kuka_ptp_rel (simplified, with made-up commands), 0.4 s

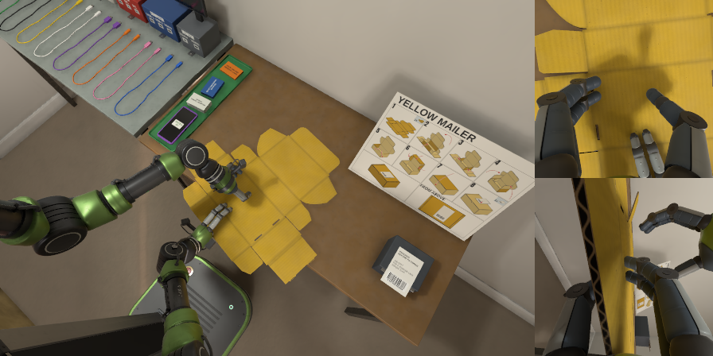R joints -63 -5 62 -55 -50 98, 421 18 802, 99 -2 -11, 11 -1 99, 0, tips 0 -7 144, 12 7 147, -12 7 147. L joints -16 2 84 43 -73 63, 515 20 846, 41 -14 -90, -41 -91 -4, 63, tips 0 41 145, 12 -39 146, -12 -40 146. Torso joints 747. Base. Camera 291 -267 1757, 29 24 -93, 59 -80 -2

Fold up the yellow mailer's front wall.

L: PTP_REL {A1 -3.27, A2 0.54, A3 -4.59, A4 -1.43, A5 7.74, A6 3.61}
L: GRIP(63.3)
